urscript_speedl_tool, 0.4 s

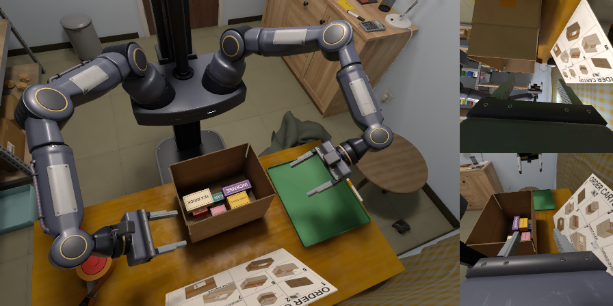R -92 632 160, 81 50 32, 37 0 -93, 70. L 254 631 311, -80 50 -32, 37 0 -93, 88. Base. Camera 918, 6 85 52, 100 -7 0

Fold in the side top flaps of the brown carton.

speedl(in_tool([0.000, 0.004, 0.003, 0.00, 0.00, 0.00]), a=5) # right
rq_move(93) # right
speedl(in_tool([0.004, 0.004, -0.001, 0.00, 0.00, 0.00]), a=5) # left
rq_move(52) # left
set_base([-0.040, -0.048, 0.001])
